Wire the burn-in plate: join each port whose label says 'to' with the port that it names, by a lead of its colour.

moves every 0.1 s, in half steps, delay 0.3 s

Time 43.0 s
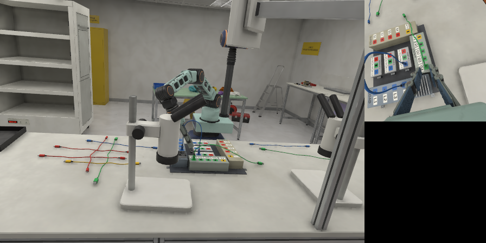C518 R517609520549587505508501400026e520541595

R545438513503548522500
R561480518505552524500
R567504518507556524500
R565512518509556523500
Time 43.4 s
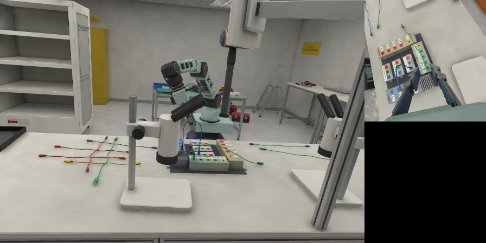C518 R519586521543590498491502400036e526529601

R565516516513556523500
R567518514517556523500
R565520514519556521500
R563522514519558517500
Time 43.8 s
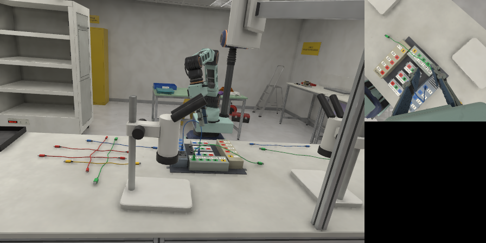C518 R533585525523597488453501412036e543512615

R561524512521556515500
R561526512523556513500
R561530512523558511500
R559530513524558507500
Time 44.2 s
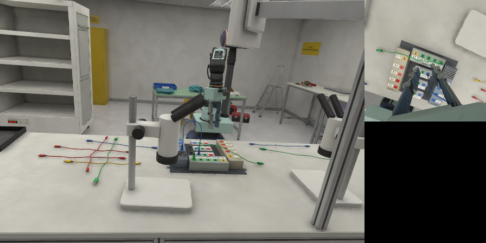C518 R547589528504600495420501440036e555510617

R557530513526556505500
R555530511526556503500
R555532511524556499500
R553532513524556495500
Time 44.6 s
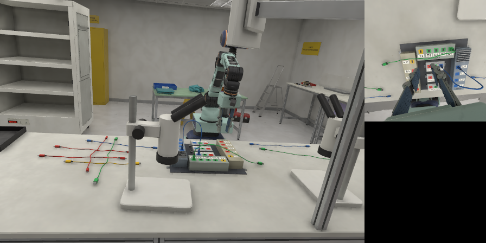C518 R560595531498599513402500478036e563516608

R553534513524556493500
R551534513525556491500
R553534515523558487500
R551532515521556485500
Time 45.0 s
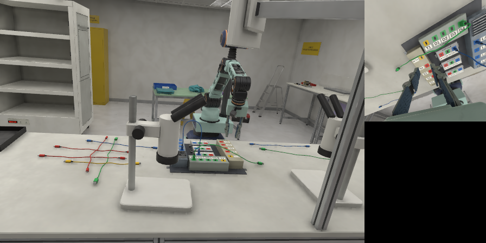C518 R572601534507595531402500520036e567525598

R549532513521556483500
R549534513519556483500
R553540517515556481500e495486512
R561544520511552481500
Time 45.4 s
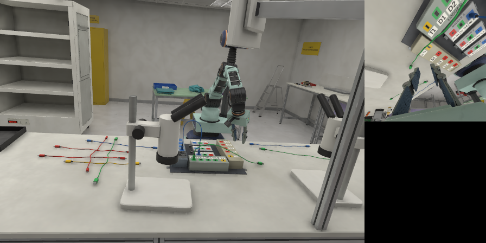C518 R584609537529587540419500559036e566529593

R567556520509544484500
R569568520507534486500
R555572517502518492500
R535568512500506498500
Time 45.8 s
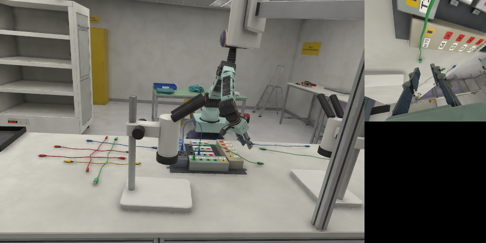C518 R596617540556576533449500586036e565527595

R518542505
hold
hold
hold
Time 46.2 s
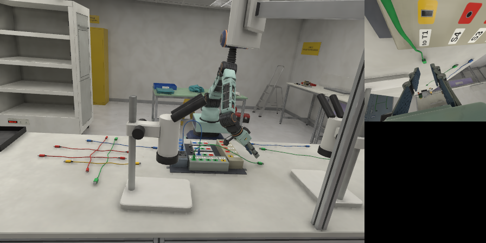C518 R608632544565571526464499593036e566529594

R512510505
R525520511
R537530516
R539534516
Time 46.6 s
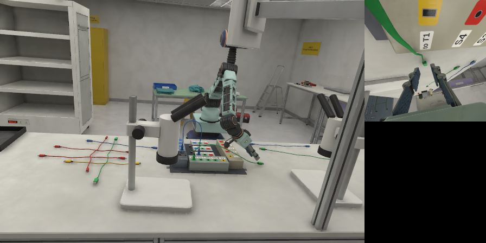C518 R609634544565571526464500593036e567530593

R531536512
R522534507
R510524505
R502512502
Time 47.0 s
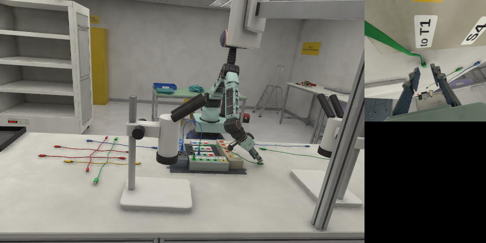C518 R616640547565571526464500593036e570531592

R500506500498500500490
R500506500500500500490
R500506498500500502466
hold
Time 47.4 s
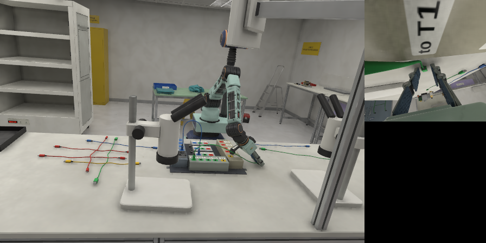C518 R618644548566571526464500593036e571533591

hold
hold
hold
hold
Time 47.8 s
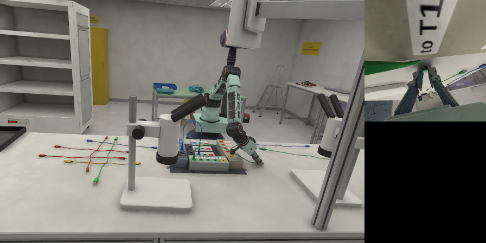C518 R619644548565571526464500593016e571534591

R476470501498502502500
R452434501498502506500
R432414502495504514500
R422420502493506524500
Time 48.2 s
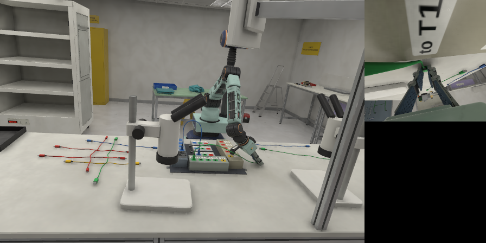C518 R619644548565571526464500593015e571534591

R420424501490506533500
R420428501488508541500
R422432502487510545500
R424432500489510545500
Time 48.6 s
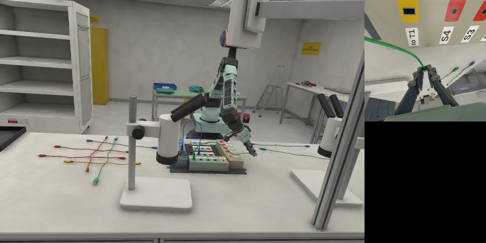C518 R605629548559579520467501595015e568521602

R422434500489510547500
R422434500489510547500
R424436502491510548500
R422436502491510548500
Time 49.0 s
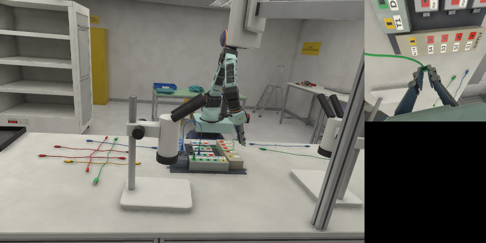C518 R588614549533594508474501597015e570509620

R420438499493510548500
R418446499493510548500
R418476499495510550500
R424508500495510548500
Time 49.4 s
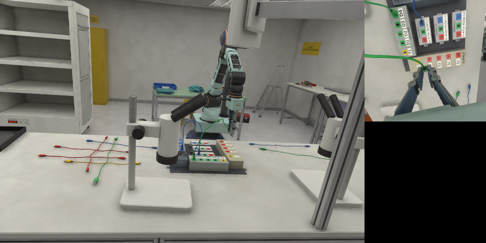C518 R571601549499600499481500598015e570504632

R438552498495508546500
R454586499495504544500
R466606498496502536500
R474612499497500524500
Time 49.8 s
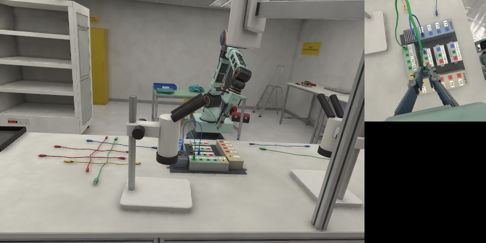C518 R554595549465594497489500599015e573504634

R482606501
R492586502
R498548502
R500518500
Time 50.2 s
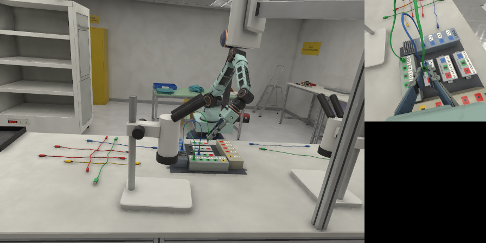C518 R546616549443582496492500600015e584511624

R500500500500500500500
hold
hold
hold
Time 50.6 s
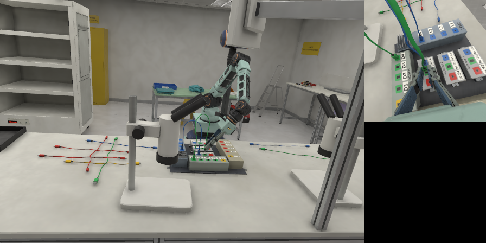C518 R545628549442581495491500600015e588515618

hold
R502504500
R502510500
R502512500
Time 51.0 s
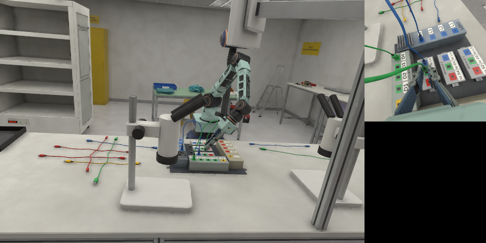C518 R545628549442581495492500600015e588515618

R502512500
R502512500
R500510500500498500500
R500510500
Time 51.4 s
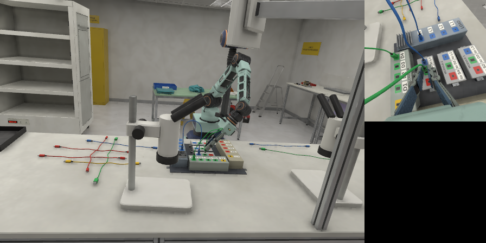C518 R545630549442581495492500600015e589516617

R500510500
R500512500
R500512500
R500512500
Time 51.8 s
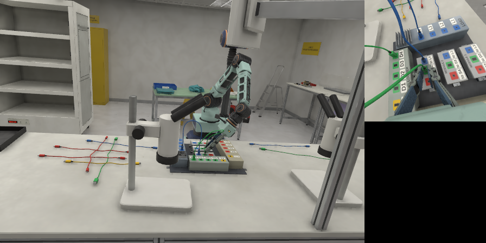C518 R545632549442581495491500600015e590517616

R500514500
R500518500
R500516500
R500520500
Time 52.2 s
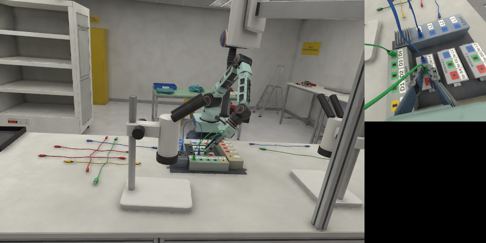C518 R545634549442581495491500600015e591518616

R498524500
R498528500
R500502498500500498500
R500494498
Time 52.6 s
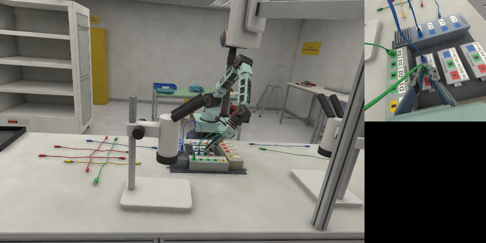C518 R545635549441581495491500600015e592519615

hold
R500494498500500500500
hold
hold
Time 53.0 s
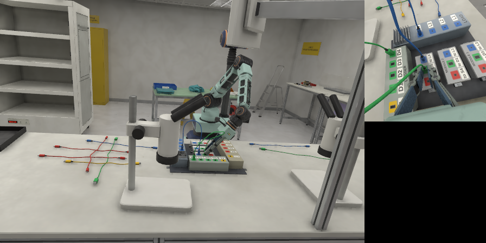C518 R545636549442581495491500600015e592519615

R500500500500500500500
hold
hold
hold
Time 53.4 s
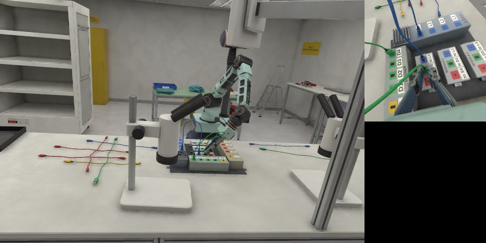C518 R545636549442581496491499600015e591519615

hold
hold
hold
hold
R500500500500500500511
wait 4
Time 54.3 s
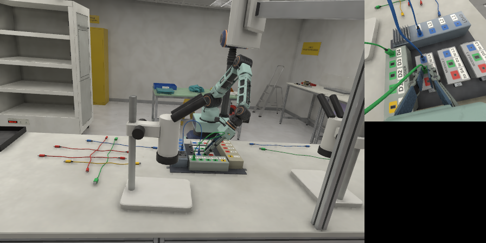C518 R545636549442581496491499600016e591519614

hold
R514462501501500490500
R524424503501500476500
R518412505502500458500
R504418500505502444500
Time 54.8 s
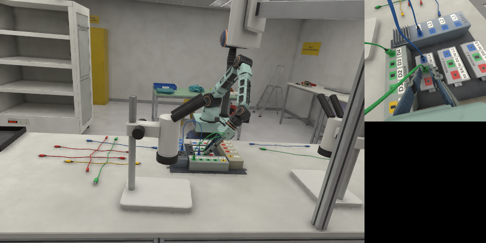C518 R545636549442581496491499600026e591519614

R496418498507502440500
R496414498505500442500
R500398498502500460500
R504384498501502482510
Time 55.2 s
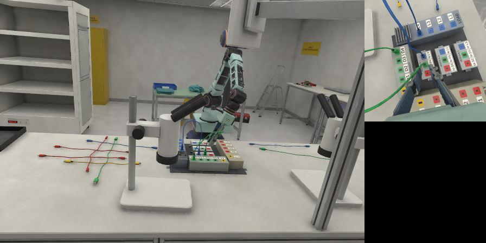C518 R549619550467594497491500600026e574508625

R518382503502504496500
R532390506502506500500
R565430516500508504500
R599476524500510508500
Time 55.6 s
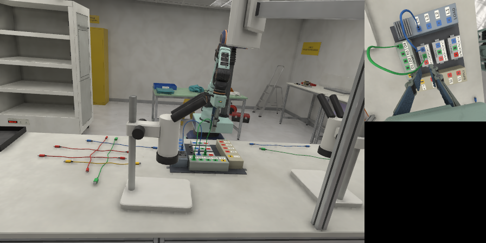C518 R548597550495600499491500600026e564503632

R615514527501510518500
R613538526501510524500
R609548524501510526500
R607550526502510528500
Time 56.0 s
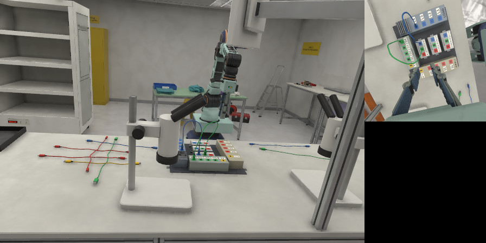C518 R562581553492600499497501600036e565501639

R607550526502510528500
R605552524500510528500
R605554526502508528500
R605554526502508528500
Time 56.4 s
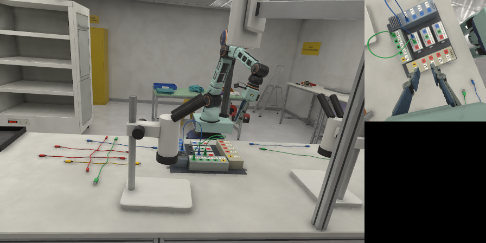C518 R582589558475597501503500600036e574504636

R605554524502510528500
R603552524502508528500
R603554526505506526500
R603556526503506522500
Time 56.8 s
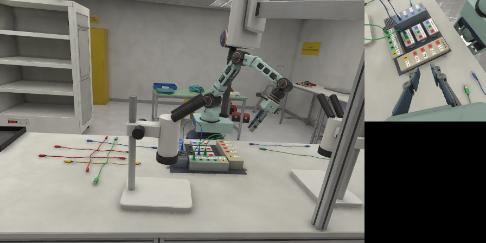C518 R608602564452588505511500599036e594513627

R591550523501504514500
R573538520502502506500
R539520510
R514508503
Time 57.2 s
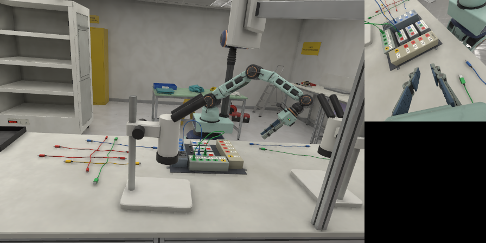C518 R631613569436576511517501599036e616534620

hold
hold
hold
hold
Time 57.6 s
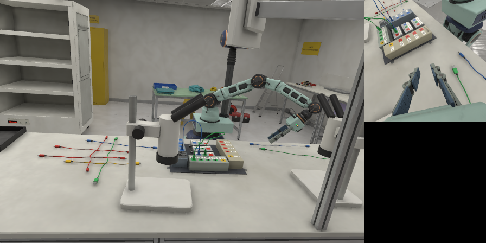C518 R641618572434574512518501598036e624544618

B496502500
B485506500
B471511500
B458516500
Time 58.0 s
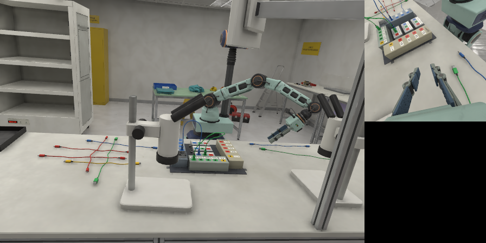C518 R641618571434574512518500598036e624544618

B452519500
B452520499
B460516499
B471512500
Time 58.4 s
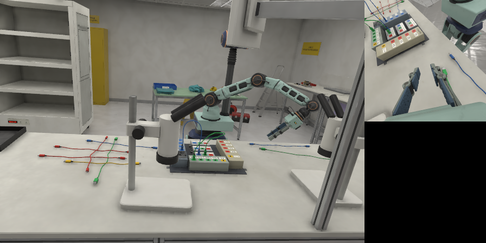C518 R645618586434574512518500598036e627544629

B486505500
hold
hold
hold
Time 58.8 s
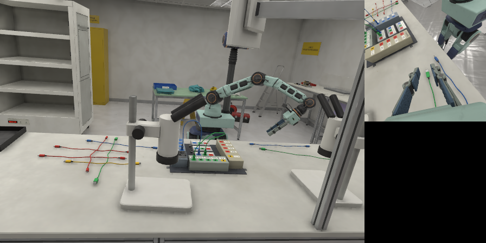C518 R650618602434574512518501598036e632543648

hold
hold
hold
R498522496
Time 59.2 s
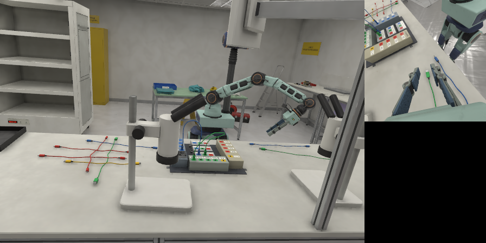C518 R649618602434574512518500598036e632543649

R498542492
R498534492
hold
hold
hold
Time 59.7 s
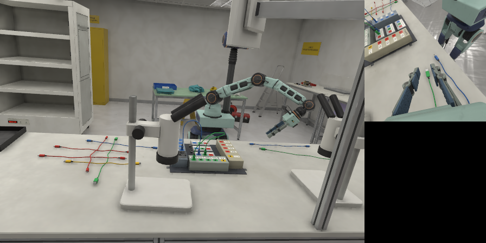C518 R649623601434574512518500598036e633546648

R500516500
R500532500
R500546500502502500500
R500554500
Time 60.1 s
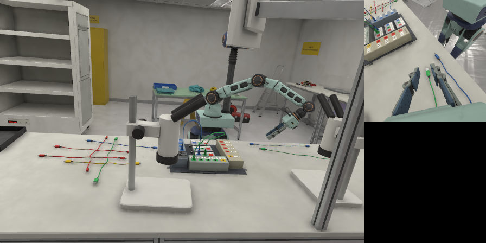C518 R649624601434574512518500598036e633546647

R496558500
R494554502
R492546504
R490536501
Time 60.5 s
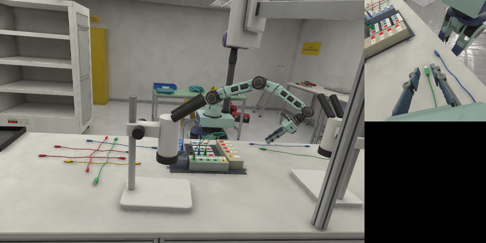C518 R649631600434574513519500598036e635551646

R492522502
R496512500
R500504500
hold
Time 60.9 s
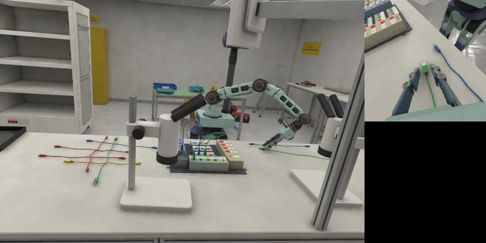C518 R647643601434574513519499598036e636554645

R500502500500500500464
hold
hold
hold
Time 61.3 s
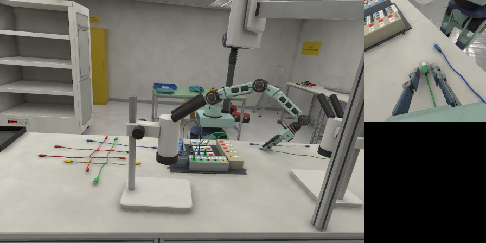C518 R647644601434574513519500598036e636554645

hold
hold
hold
hold
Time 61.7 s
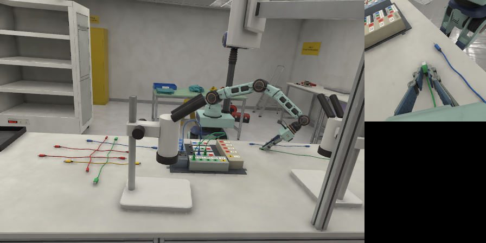C518 R647645601434574513519500598015e636554645

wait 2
R474468493500500498500
R447438483498498496500
R419428474499498488500
R405438471497496480500
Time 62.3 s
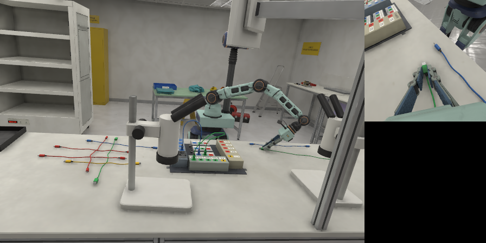C518 R647645601434574513519500598015e636554645

R402444469496494472500
R401444471494494466500
R403448473494494460500
R403450473496492458500
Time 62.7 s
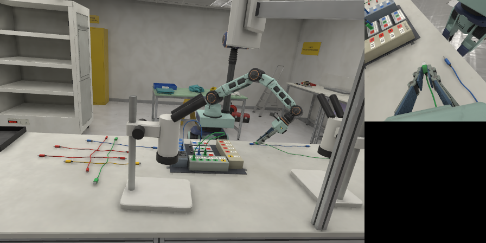C518 R631632596441580511517499599015e624535647

R403452473496492458500
R405452471496492458500
R401452471496492458500
R401454473498492458500
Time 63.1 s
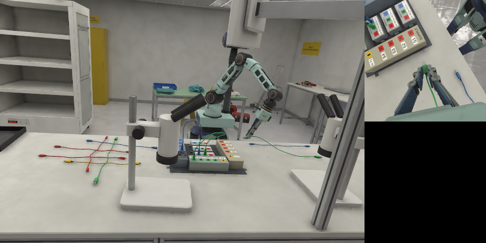C518 R610621590467594504511500599015e599513654

R401454471498492458500
R401454471498490458500
R399456470500490458500
R399458470500490458500
